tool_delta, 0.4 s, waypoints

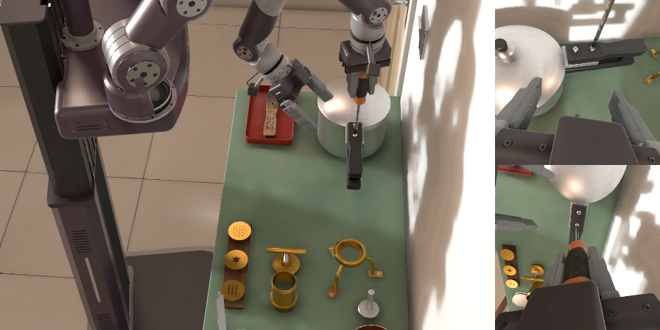R 215 1235 1265, 0 100 0, 97 0 24, 30. L 132 1359 1319, 68 67 -29, -39 1 -92, 93. Base. Camera 1534, -2 76 65, 100 2 0

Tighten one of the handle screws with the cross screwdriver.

R500501503499500416491 L500500500501500500500 B500500500
